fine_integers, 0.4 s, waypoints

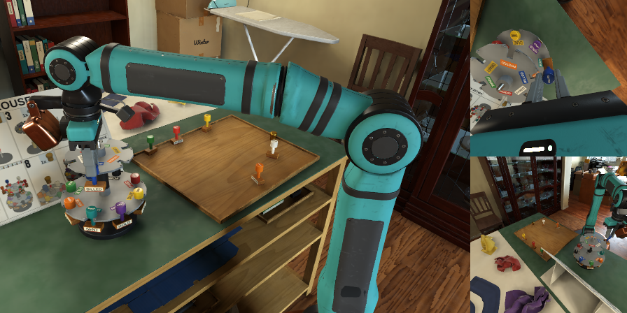R 508 369 1056, 0 -1 -100, -86 51 0, 22. Camera -179 600 1523, 62 -58 -53, -65 -76 7
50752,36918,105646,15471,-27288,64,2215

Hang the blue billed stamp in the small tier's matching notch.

51183,37454,105692,15961,-27007,27,36
